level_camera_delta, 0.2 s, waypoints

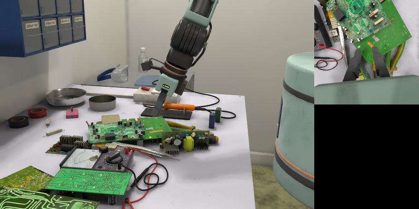R -6 310 841, -37 93 9, 21 -1 98, 26. Camera 388, 0 31 95, 100 0 0

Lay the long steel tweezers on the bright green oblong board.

R486500448507508526500
